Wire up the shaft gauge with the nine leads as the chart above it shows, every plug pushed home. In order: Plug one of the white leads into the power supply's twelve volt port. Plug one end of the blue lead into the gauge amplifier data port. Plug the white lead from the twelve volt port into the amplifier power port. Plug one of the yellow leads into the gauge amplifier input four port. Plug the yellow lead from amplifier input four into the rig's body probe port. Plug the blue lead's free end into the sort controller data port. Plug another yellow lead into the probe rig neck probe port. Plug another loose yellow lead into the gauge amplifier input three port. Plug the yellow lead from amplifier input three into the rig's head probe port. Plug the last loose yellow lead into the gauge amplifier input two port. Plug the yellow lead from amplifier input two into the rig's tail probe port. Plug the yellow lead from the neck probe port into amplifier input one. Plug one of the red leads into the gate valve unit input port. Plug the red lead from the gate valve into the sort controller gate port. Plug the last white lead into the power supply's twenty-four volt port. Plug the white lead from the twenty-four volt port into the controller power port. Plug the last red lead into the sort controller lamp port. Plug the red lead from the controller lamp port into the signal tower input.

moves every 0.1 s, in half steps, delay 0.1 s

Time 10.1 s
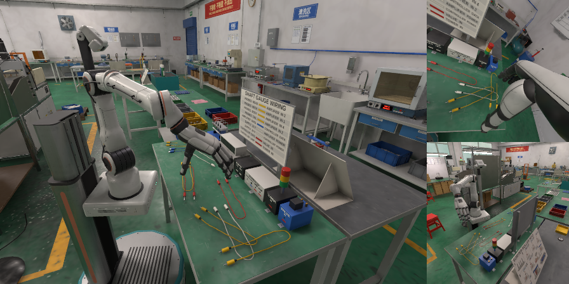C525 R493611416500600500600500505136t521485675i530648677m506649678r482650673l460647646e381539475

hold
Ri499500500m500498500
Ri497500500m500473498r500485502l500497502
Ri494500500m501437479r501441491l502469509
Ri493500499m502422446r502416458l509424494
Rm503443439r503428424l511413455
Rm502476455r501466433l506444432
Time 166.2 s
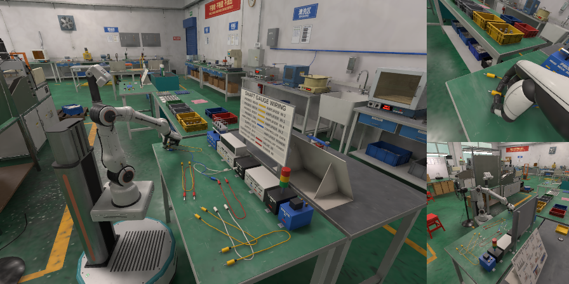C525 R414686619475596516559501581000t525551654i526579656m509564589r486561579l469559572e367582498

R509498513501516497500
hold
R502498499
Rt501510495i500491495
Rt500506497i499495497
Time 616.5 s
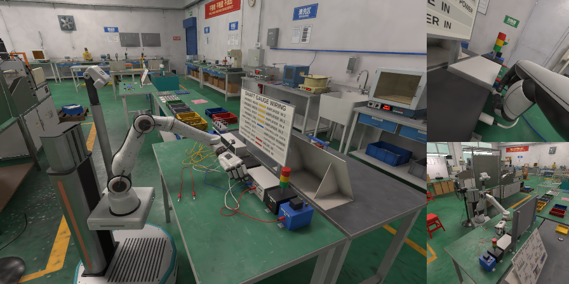C525 R543678493540588476537460416000t525552655i526579657m509564589r486561580l469560572e413592501

R508498507
R508498507
R508500507
R509500509
R512500510
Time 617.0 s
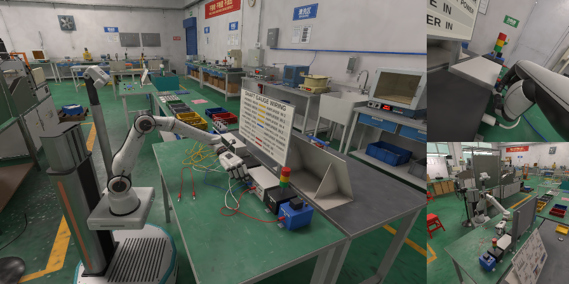C525 R544678494540588476536460416000t523553654i526579657m509564589r486561580l469560572e414592502

R512500510
R508500507
hold
hold
R501500502t504514493
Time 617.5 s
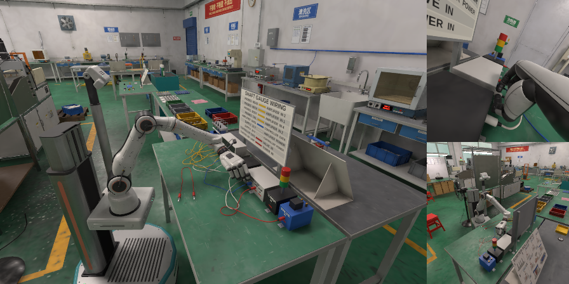C525 R545678494540588476536460416000t523553654i526579657m509564589r486561580l469560572e415593502

R496500497500500500500t503510495i502489494
R496500496t501504498i501496498
Rt499500500i500501500
Rt499499500i500502500
R497500499t499498500
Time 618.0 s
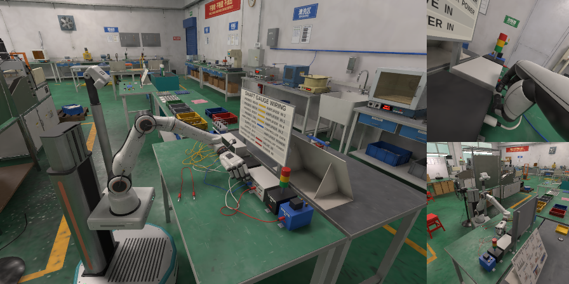C525 R545678494540588476536460416000t523551654i526581657m509564589r486561580l469560572e414593502

Rt500497500i500502500
Rt500494500i499507500m500499503r500499502l500499502
Rt501493500i499509499m500499508r500496505
Rt501496500m500499508r500497508l501497507
Ri500502500m500500509r500499506l502496506
R496494500m500499508r500500504l501498507
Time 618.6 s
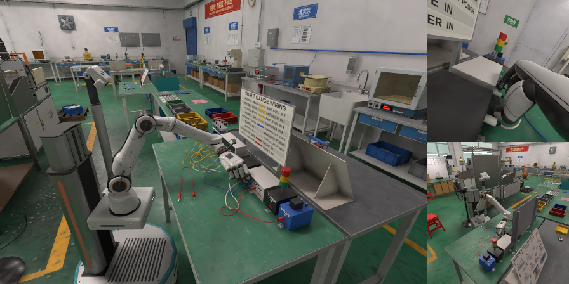C525 R545678494540588476536460416011t524544654i525590656m509563596r486557584l468558575e414593502

R483476502500504500500m500499507r500500503l501499505
R467458501502510499500i500499500m499500503r500500503l500501504
R453448492504526500500m499500502r500500503l501500503
R445452483508542503500r500500503
R437468478509550504500r500500503
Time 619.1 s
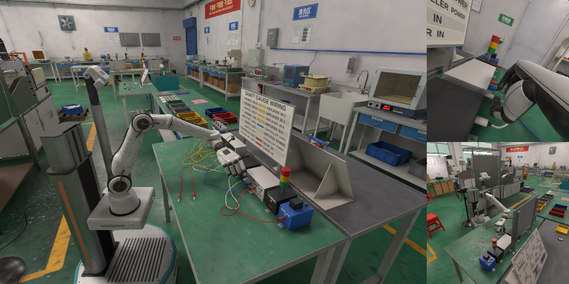C525 R537669493537589472524462411010t524545654i525589657m508562604r486557591l470556584e410591502

R430484472508552503500m500500501
R427498470508552503500
R426500468510552502500
R426500468509554500500
R426500468507554501500
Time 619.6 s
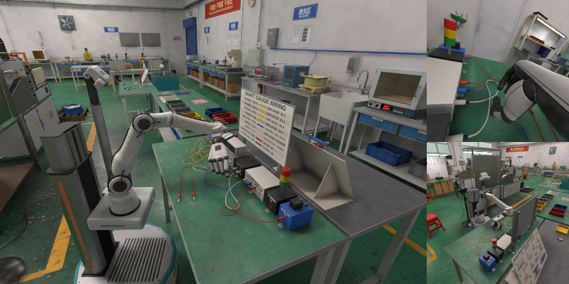C525 R517666485522592467479471407010t524545654i525589657m509562605r486557593l470555585e411591501

R426502468507552501500
R425502466508552498500
R424500464507554496500
R424500464505554497500
R425500466505554497500
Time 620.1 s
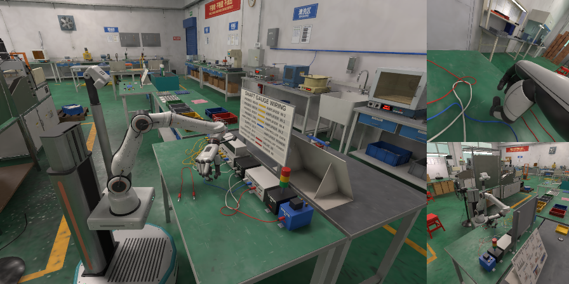C525 R496666477510593466437479425010t524545654i525589657m509562605r486557593l470555585e410590497

R423500467507554496500
R422500465506554495500
R424500464504552496500
R425500466503552496500
R426502468502552495500
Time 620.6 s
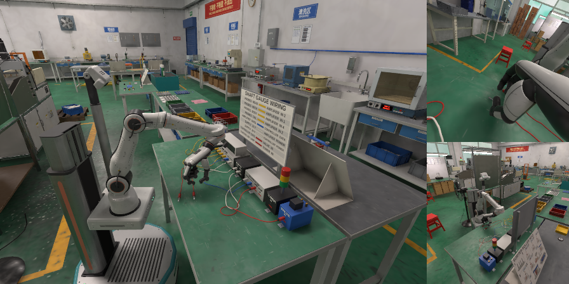C525 R476666469500595468408487462010t524545654i525589657m509562605r486557593l470555585e404587491

R434504471502546495500
R445506476503538496500
R462512483502528499500
R476516488500518500500
R487512493
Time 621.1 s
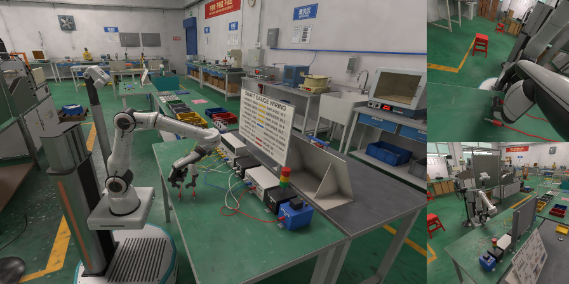C525 R461668463494595470400492496010t524545654i525589657m509562605r486557593l470555585e398585487

R495504498500502500500
hold
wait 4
R500500500
hold
hold
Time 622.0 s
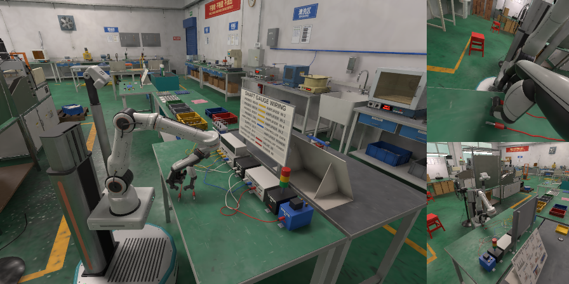C525 R461670463493595470400492498010t524545654i525589657m509562605r486557593l470555585e398585487

hold
B499504500
B495516500
B491530500
B489537500
